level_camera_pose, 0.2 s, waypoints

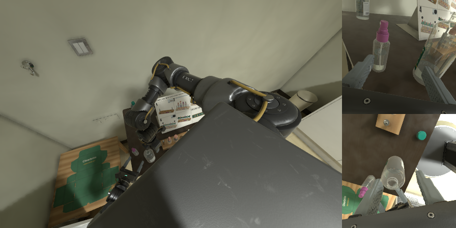R -106 662 233, 0 100 1, 80 0 -59, 57. L -234 804 190, 29 22 93, 96 0 -30, 83. Base. Head -44 54. Camera 864, 0 81 58, 100 0 0
R474666308500600501580500441057 L441701297529522593596500470083 B500500500 E500500

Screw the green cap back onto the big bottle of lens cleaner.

R485673306501600500598499482057 L452698294529522593595500470083 E501500
